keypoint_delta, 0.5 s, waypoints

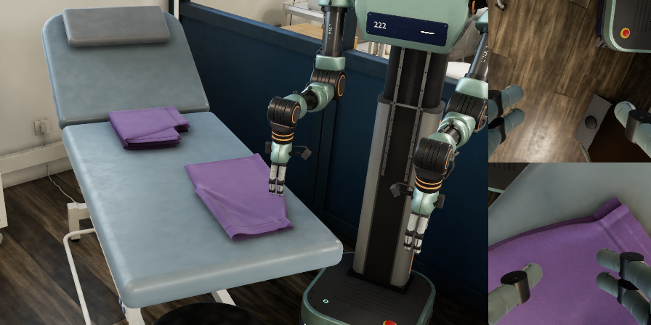R 143 810 1554, 2 100 7, -25 7 -97, 47, tips 0 -33 145, 12 31 146, -12 31 147. L 471 787 1276, 7 99 13, 48 -14 86, 80, tips 0 49 145, 12 -48 147, -12 -48 147. Base. Camera 913, 2 43 90, 100 -5 0

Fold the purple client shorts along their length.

R486517461475501493512500509t500505500i500497500m500496500 L500500500502499505498501497t500500500i500500500m500500500 B500500500
